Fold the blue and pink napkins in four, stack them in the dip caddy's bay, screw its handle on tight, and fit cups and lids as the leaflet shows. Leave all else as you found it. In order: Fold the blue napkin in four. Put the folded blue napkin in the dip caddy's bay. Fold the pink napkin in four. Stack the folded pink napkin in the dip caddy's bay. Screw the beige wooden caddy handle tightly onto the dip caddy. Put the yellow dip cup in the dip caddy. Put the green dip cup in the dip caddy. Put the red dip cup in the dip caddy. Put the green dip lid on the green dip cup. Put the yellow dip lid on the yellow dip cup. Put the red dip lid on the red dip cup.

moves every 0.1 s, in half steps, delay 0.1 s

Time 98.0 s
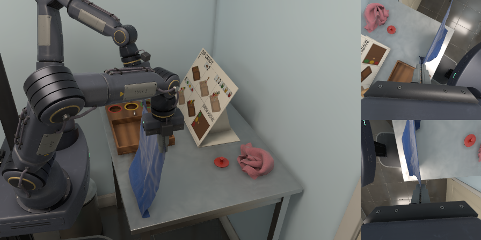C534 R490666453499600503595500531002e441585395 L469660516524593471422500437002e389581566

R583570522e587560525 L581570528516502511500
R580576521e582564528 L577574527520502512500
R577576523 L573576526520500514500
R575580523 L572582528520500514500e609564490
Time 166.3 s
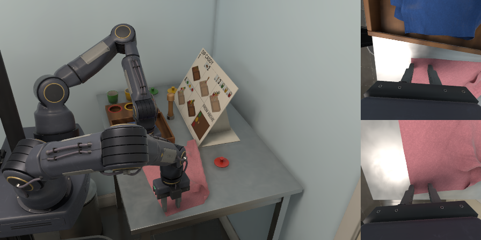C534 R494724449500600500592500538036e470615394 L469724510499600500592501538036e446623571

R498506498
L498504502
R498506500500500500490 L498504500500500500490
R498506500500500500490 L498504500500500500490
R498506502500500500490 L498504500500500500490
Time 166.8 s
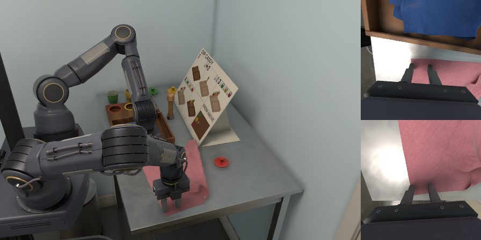C534 R494725449500600500592500538036e470615394 L469725510500600500592500538036e446623571

R498506500
R496506497500500500490 L498504500500500500490
R496506497500500500490 L498504500500500500490
R496506499500500500490 L498504500500500500490
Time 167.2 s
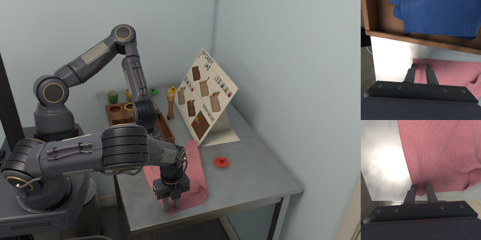C534 R495725449500600500592500538026e470615394 L469725510500600500592500538026e446623571

hold
R498506498 L498504502500500500491
R499506496500502500492 L498504502500500500492
R498506498500502500492 L498504502500500500492
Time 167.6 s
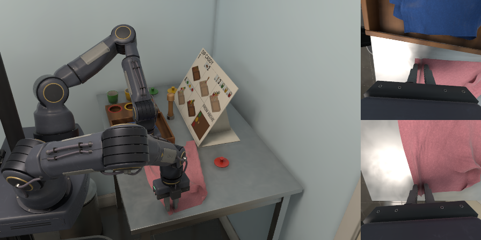C534 R495725449501600500592499538009e470615394 L469725510500600500592500538016e446623571

R496506497500500500495 L498504502500500500492
hold
hold
hold
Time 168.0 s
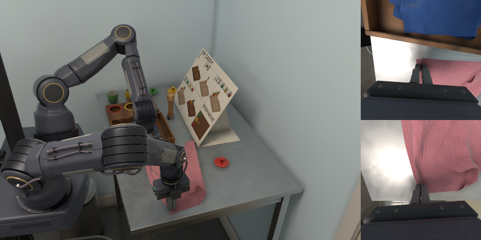C534 R495725449501600500592499538002e470615394 L469725510500600500592500538006e446623571

L498504502500500500495
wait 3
R496502497 L498502502
R496496497 L498494502
R496486497 L496484501
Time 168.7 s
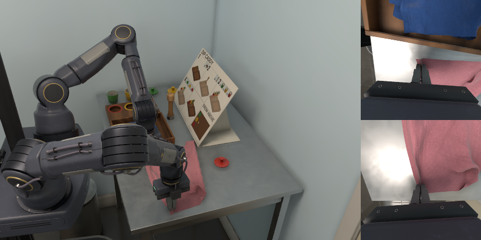C534 R495725449501600500592499538002e470615394 L469725510500600500592500538002e446623571

R494468499 L494466499
R490450498500502500500 L492450499e481472507
R486432498e468464483 L490434498e474464508
R482418497 L486420500500502500500e464454506
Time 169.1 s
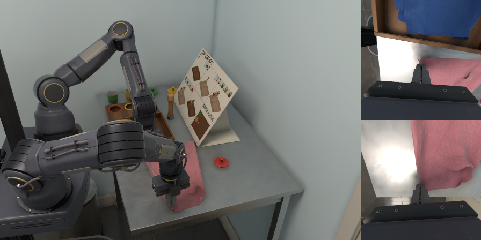C534 R494719448500600500593499538002e467611393 L469719510500600500592500538002e443619572

R478406496500502500500 L482406499e455444505
R474396496500504500500 L480396499500504500500e449442504
R470388495 L478388498e443442503
R467384492500504502500 L476384498500504502500e437442500
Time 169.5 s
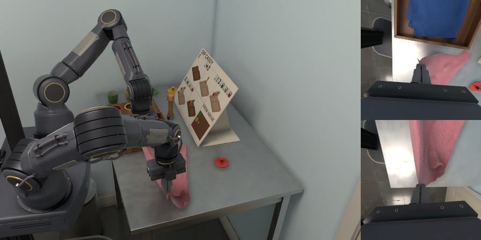C534 R490701448501600500593499536002e457600389 L466700510500600500593500537002e434608573

R465384492500504502500 L474384498500504502500e436446497
R463378494500504500500 L472378497500504500500e430448494
R460378495500504500500 L470378497500504500500e432452493
R461384493500506502500 L470384497500506500500e437458489
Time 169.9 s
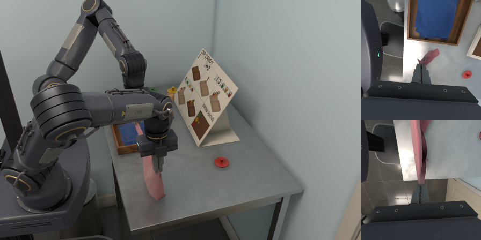C534 R483676446501600500594499534002e439588388 L461676509500600500594500534002e420596573

R466398494 L474398498e447466487
R472418495 L480416499502504502500
R480444497500502500500 L488442500
R486462498 L492460499500502500500
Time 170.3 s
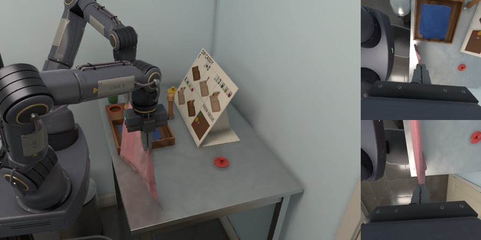C534 R476655445500600500595500531002e424580389 L455655509500600500595500531002e408588570

R492480499 L494482499
hold
hold
hold
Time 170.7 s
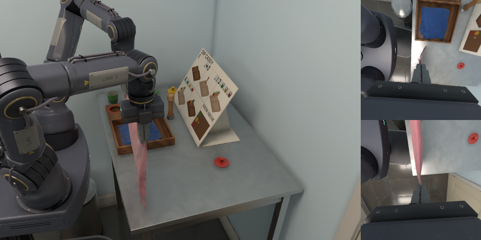C534 R475650445500600500595500531002e420578390 L454650509500600500595500530002e406587569

hold
hold
hold
hold
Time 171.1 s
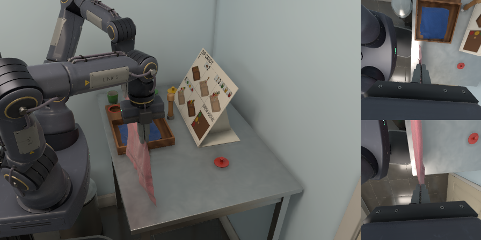C534 R475650445500600500595500531002e420578390 L455650509500600500595500530002e406587569

hold
hold
hold
hold
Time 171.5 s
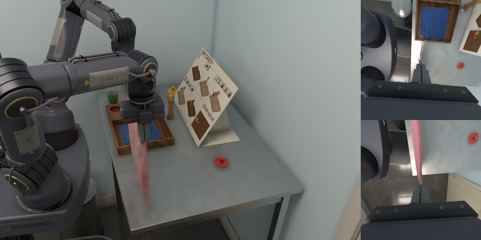C534 R475650445500600500595500531002e420578390 L455650509500600500595500530002e406587569

hold
hold
hold
hold
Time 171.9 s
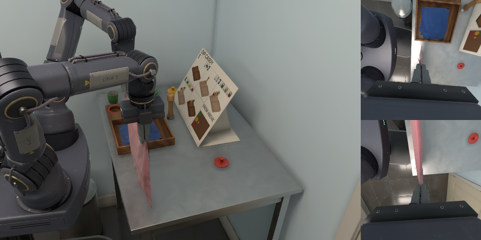C534 R475650445500600500595500531002e420578390 L455650509500600500595500530002e406587569

hold
hold
hold
hold
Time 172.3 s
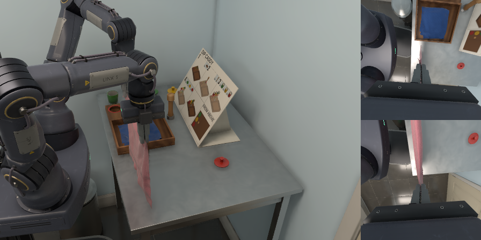C534 R475650445500600500595500531002e420578390 L455650509500600500595500530002e406587569

hold
hold
hold
hold
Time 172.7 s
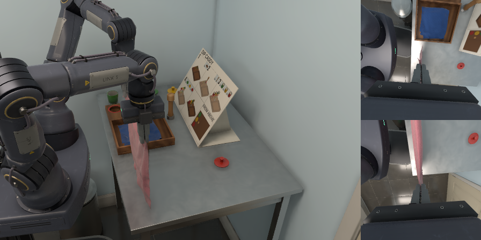C534 R475650445500600500595500531002e420578390 L455650509500600500595500530002e406587569

hold
hold
hold
hold
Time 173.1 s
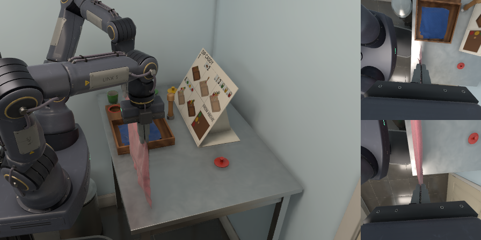C534 R475650445500600500595500531002e420578390 L455650509500600500595500530002e406587569

R506506501 L506504503
R517514505 L515514507
R533528512 L533526510
R548538518 L546538514
R561548522 L562548519
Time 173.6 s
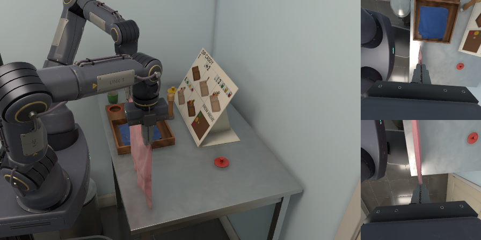C534 R478653446500600500595500531002e426581389 L458653510500600500595500531002e409589570

R573556524500502500500 L573556524e562544515
R577560525 L577560525e565550513
R579564525 L577562525e561552510
R577564525 L577564525e558550506
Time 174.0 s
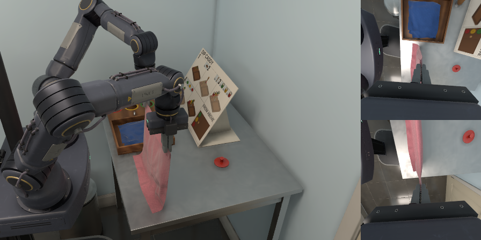C534 R493665451499600500595501530002e445590391 L473665514499600500595501530002e422597573

R577568525 L577568525e558552504
R573568522 L573568522e555552501
R571570522 L571568522e551554498
R571570522 L571570524e549558496
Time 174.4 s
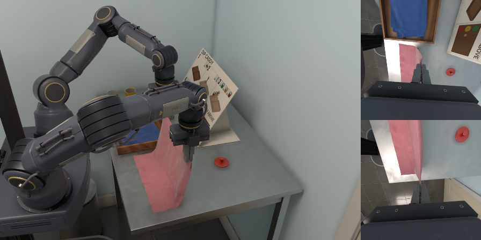C534 R509679456499600500595501530002e461601397 L489679520499600500595501530002e433608573

R567570521 L567570523
R560562518 L559564520
R550552517 L550552515
R533536510 L533534510
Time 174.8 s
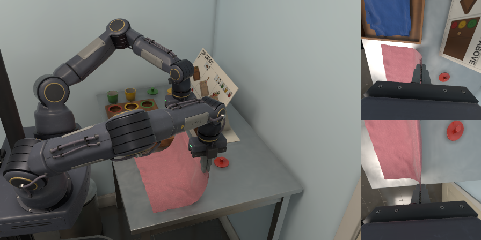C534 R523693461499600500595501530002e473614405 L503693524499600500595501530002e443619572

R521524506 L521524508
R510510504 L510510504
hold
hold
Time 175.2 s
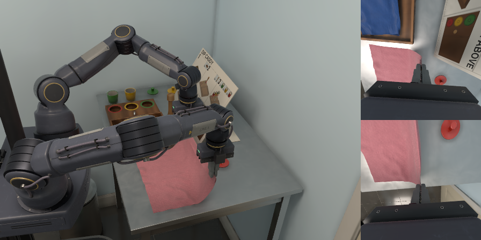C534 R529699462500600500595500530002e476619408 L509699526500600500595500530002e446623571

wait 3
R496498499 L496498499
R484494497 L484496499
R468492497500498500500 L466492498500498500500
R444488493e482478473 L442488494e472482522
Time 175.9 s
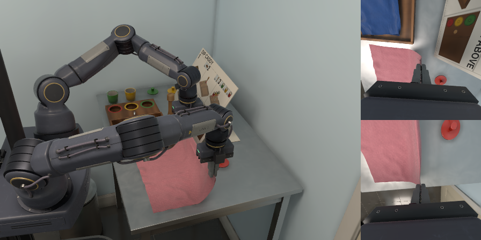C534 R528699462500600500595500530002e476618408 L508699526500600500595500530002e446623571

R423488487500498500500 L421488489e463476526
R408496478 L406498480
R403508476 L403510474
R403524472 L404524470
